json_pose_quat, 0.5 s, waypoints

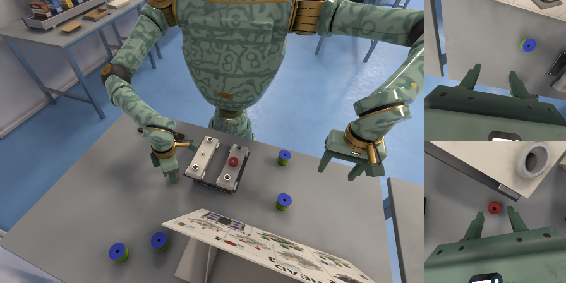R 511 -111 41, 1 0 -100, 83 55 1, 52. L 479 360 168, 1 1 -100, -13 -99 -1, 62. Base. Camera 855 129 655, -63 -17 -76, -24 97 -3
{"right": {"position": [0.511, -0.111, 0.041], "rotation": [0.006, 0.473, 0.881, 0.001], "gripper": 0.052}, "left": {"position": [0.479, 0.360, 0.168], "rotation": [0.003, -0.998, 0.066, -0.003], "gripper": 0.062}, "base": [0.000, 0.000, 0.000]}

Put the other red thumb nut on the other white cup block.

{"right": {"position": [0.509, -0.109, 0.034], "rotation": [0.004, 0.474, 0.881, 0.002]}}
